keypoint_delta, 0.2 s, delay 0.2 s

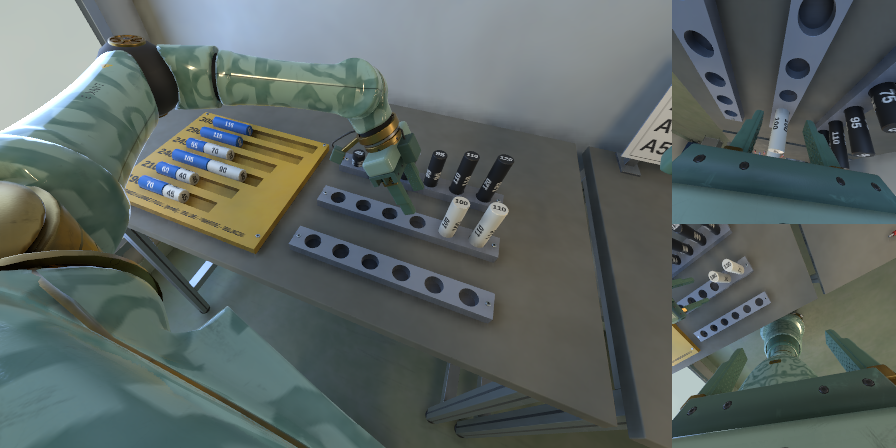R 272 115 111, 0 100 0, 79 0 -61, 110. L 141 380 364, 52 82 -23, 40 0 92, 56. Base. Head 38 52. Camera 470, 0 79 62, 100 0 0

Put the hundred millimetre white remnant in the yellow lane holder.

R500500500 L530523488528474490529475490 B500500500 E500500
